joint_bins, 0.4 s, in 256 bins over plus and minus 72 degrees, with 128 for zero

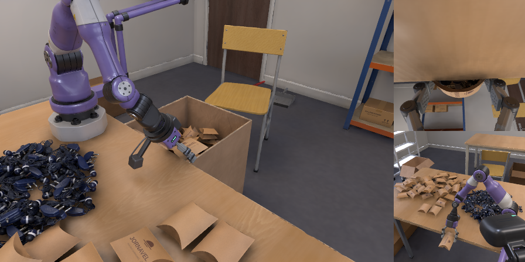R joints 4 38 117 -36 23 -80, 286 124 742, 0 55 -84, -100 -1 0, 67. Camera 715 -288 1171, -58 63 -52, 73 68 1

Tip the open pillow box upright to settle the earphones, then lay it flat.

130 129 127 125 129 127 196
